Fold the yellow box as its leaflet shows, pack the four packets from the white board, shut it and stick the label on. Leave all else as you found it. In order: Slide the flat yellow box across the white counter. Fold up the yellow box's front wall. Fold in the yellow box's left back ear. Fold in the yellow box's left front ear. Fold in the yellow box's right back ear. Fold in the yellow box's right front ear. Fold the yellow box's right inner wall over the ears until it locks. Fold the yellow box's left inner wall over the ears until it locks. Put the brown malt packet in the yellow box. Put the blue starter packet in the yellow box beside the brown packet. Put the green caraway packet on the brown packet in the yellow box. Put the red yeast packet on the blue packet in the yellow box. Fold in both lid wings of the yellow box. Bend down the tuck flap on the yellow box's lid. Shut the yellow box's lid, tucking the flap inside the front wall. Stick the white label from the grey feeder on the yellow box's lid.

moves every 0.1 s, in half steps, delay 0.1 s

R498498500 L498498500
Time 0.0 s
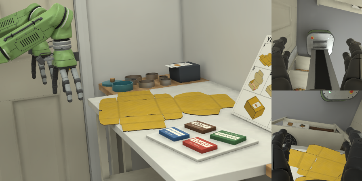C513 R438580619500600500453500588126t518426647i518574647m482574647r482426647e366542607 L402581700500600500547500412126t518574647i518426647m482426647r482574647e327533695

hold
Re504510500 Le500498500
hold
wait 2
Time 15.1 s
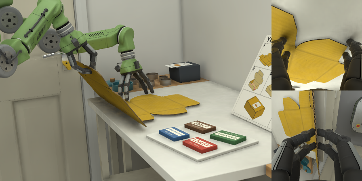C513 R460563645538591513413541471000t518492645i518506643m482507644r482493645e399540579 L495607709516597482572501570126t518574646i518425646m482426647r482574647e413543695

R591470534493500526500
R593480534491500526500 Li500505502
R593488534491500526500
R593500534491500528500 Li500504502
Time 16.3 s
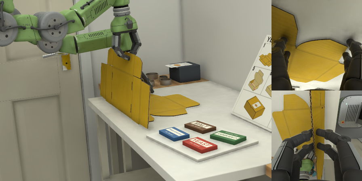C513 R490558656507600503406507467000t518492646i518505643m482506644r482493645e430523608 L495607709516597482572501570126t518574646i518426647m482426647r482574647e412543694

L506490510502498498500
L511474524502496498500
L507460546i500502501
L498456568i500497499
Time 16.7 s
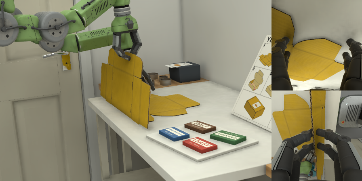C513 R490558656507600503406507467000t518492646i518505643m482506644r482493645e430523608 L497602715517597483570501571126t518574646i518431648m482426647r482574647e414541697

L482456594i500495498
R502508498i500494499r500518490 L465456615
R518512506496500506500 L447462619
R536516511494498512500 L437466613
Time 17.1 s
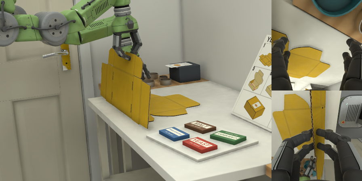C513 R492558656505600502406506467000t518492646i518505643m482506644r482493645e432522609 L490594737518597482570500571126t518574646i518426647m482426647r482574647e414536707

R548518515494496514500 L434470610
R552520517494498514500 L442474595502498502500t500496501i500503500m500504500r500497500
R552524517494500514500t500512494m500490497 L463482557502492504500t500490500i500509500m500509500r500491499
R552528517496500512500 L486488520502486506500t500488500i500512500m500512500r500489499
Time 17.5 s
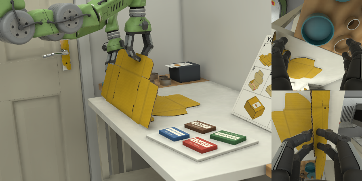C513 R503562660494600498406494466000t518492646i518506644m482506644r482492645e445516617 L479589757517597483569500573123t518569647i518430647m482431647r482569647e411533715

R552532517498500510500 L496490502504484506500t500495500i500502500m500501500r500498500
R548536515498500506500 L498490500504484506500t500498501i500506502m500507502r500495502
R542538513498500502500t500513493r500519489 L498492502504484508500t500503500i500502500m500503500r500497500
R536538513500500500500 L498492504504482508500t500499499m500503499r500497499
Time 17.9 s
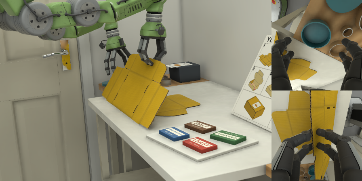C513 R513568664487599495407486466000t518492646i518506644m482506644r482492646e457513623 L478587758514598488559502580109t518563647i518438648m482439648r482562648e411533715

R532538511500500500500 L498492504504482508500t500497500i500501499m500500499r500499499
R526534507 L498492504504484506500t500495501i500505501m500505501r500495501
R512522504 L498494502502490504500t500489502i500515502m500515502r500485502
Rm500491498r500521488 Lt500499500i500502500m500503500r500497500
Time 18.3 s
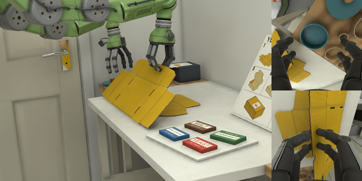C513 R519573666486599495407485466000t518491646i518506644m482506644r482491646e463511626 L478586759511599491550502586098t518558648i518444648m482445648r482556648e412532715

L498498496t500503499i500495499m500494499r500505499
Li500492498
R496510498 Lr500505499
Li500498499m500498499
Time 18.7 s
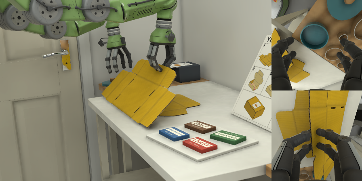C513 R519573666486599495407485466000t518491646i518506644m482506644r482491646e463511626 L478586759511599491550502587105t518560647i518440647m482439647r482560647e412532715

L500498496
L500498496
L500498496
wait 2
R492506496
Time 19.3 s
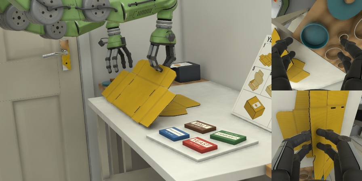C513 R519573666486599495407485466000t518491646i518506644m482506644r482491646e463511626 L478586759511599491550502587105t518560647i518439647m482439646r482561647e412532714

R474488489t500515492m500492498r500521487 L498496500502492504500
R452468481502500494500 L498492504504484506500
R431454474504500490500 L496490504504480508500
R417452468506500486500 L496488504504480508500
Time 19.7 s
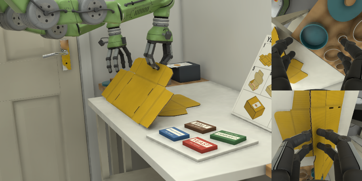C513 R514568664489599496407488466000t518492646i518507644m482507644r482492645e454515622 L478586760509599493544502590105t518560647i518439647m482439646r482561647e413531715

R409460466508500480500 L496490502504482506500
R405470464507500476500 L496492502504482506500
R403480462509500474500 L498492502502482506500
R401490462511500472500i500491497m500490497 L500492502502482504500
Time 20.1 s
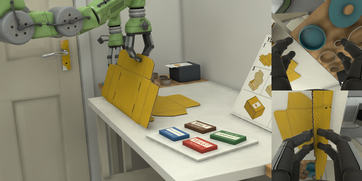C513 R496559658505600502406505466000t518493645i518507644m482507645r482493645e432524609 L477584761504600497531502595105t518560647i518439647m482439646r482561647e415530715

R397498460511500470500 L500494502502482504500
R391512458509500470500 L498494500504482504500
R385524457509500470500 L498492500504480504500
R385538455509500472500 L498492500502478504500
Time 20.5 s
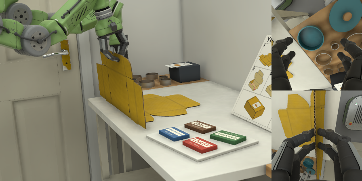C513 R478558651525596510410527467000t518494645i518507645m482507645r482493644e414533597 L477583762502600498519501598105t518560647i518439647m482439646r482561647e416529715

R389552457511500472500 L498492498502476502500
R397566458509500474500 L498494492502474502500
R403572462509500476500t500511494i500489496m500488495r500517490 L493494476502472502500
R413582464510500480500 L483494446502468502500
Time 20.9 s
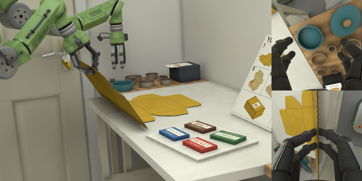C513 R454569642547587517419550470000t518495644i518509646m482508646r482494644e394545563 L477582761500600500499500600105t518560647i518439647m482439646r482561647e416530714

R435590471508500482500 L472494413502464500500
R490588494506502486500i500487495m500486494r500516491 L469494389504464500500
R542582517506502488500 L475496377504468502500
R569572528506502490500 L493500378502480502500
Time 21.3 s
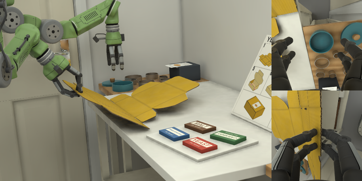C513 R447587639558579521426562473000t518495644i518509646m482509646r482495643e397547552 L472580743500600503474497597105t518560647i518439647m482439646r482561647e407538700

R575562532504502492500t500509495i500485493m500484492r500515492 L511508382502490502500
R573550530502502494500 L531520375502496502500
R563540525502502496500 L545534369502498502500e509510454
R538522511t500508496i500484492m500482491e497508526 L551544371502500502500e521512458
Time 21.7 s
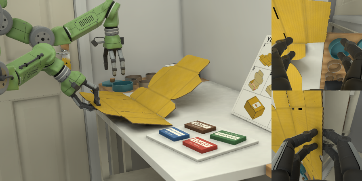C513 R461599646563575522430567476000t518496643i518510647m482510647r482495643e393553562 L475583717498600506467494594105t518560647i518439647m482439646r482561647e406541689

R514506502e498498510 L549552381e527516463
L542560403498502498500
L532568427494502498500
R496504500i500483491m500481490r500514493 L519566456
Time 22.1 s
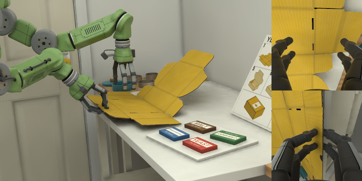C513 R465601647563574522430567476000t518496644i518510647m482511647r482495643e392552563 L485595694497600507467493594105t518560647i518439647m482439646r482561647e411544683

R498510502500500498500 L510556480496500496500
R498512502 L504542494
R498510500 L500528500
R498506500 L496524502
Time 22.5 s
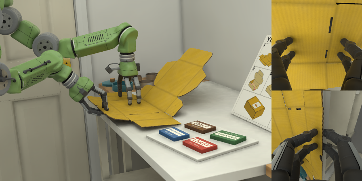C513 R465603647564573523431568476000t518496644i518510646m482510647r482495643e393553563 L488605690499600504467496594105t518560647i518440646m482439646r482561647e412547682

R500506500500500498500t500507497r500513494 L496522502
hold
hold
hold
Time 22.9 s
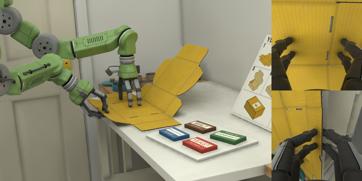C513 R465605647565573523431569476000t518495644i518510646m482510646r482495643e393553563 L488607690500600502468498595105t518560647i518440646m482439646r482561647e411547683

Li500499502
L496512502
Lm500500501
hold
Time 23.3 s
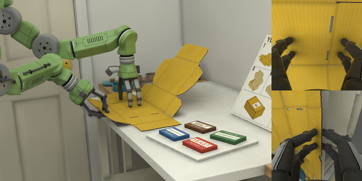C513 R465605647565573522431569476000t518495644i518510646m482510646r482495643e393553563 L488607690500600502468498595105t518561647i518440647m482439646r482561647e411547683

R502488502498500506500t500514492i500473483m500471482r500521488
R508476504494500516500t500517490i500468479m500466478r500526484
R516466508493500524500t500517490i500468479m500466478
R520464510491500528500 Li500498500
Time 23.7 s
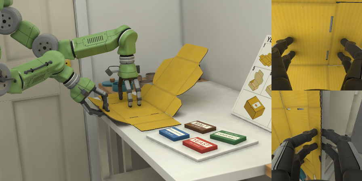C513 R466602647560578521427563475000t518496644i518509646m482509646r482495643e393553568 L488607690500600501468499595105t518561647i518440647m482439647r482561647e412547683

R524466511489500530500m500467478
R530470513487500534500
R534474515487500538500 Lm500500499
R538478517487500540500
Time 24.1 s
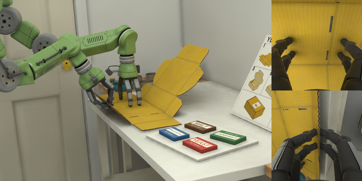C513 R471597649540591513414542470000t518495644i518508645m482508646r482496643e401552583 L488607690500600501467499595106t518561647i518439647m482439647r482561647e412547683

R538484517487500540500
R540488517487500538500
R540492517487502538500
R540496517487502538500
